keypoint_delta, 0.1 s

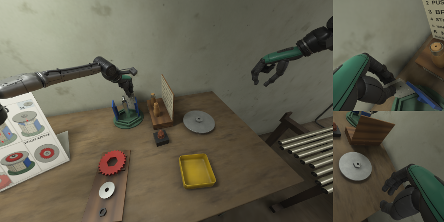R 382 238 453, -2 100 1, -81 -2 58, 17, tips 15 31 124, 23 63 126, 7 63 125, -10 40 66, -21 39 59. L -200 371 572, 3 100 3, -12 3 -99, 1, tips 14 -38 125, 23 -53 125, 7 -55 126, -10 -43 56, -22 -42 51. Base. Head 0 36. Camera 498, 0 65 76, 100 0 0

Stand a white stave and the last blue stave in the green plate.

R500500500504500497496500502t500500500i500500500m500499500r500500499l500500500 L500505500501501505500501496t504486495i499510496m499505497r500500500l500500500 B500500500
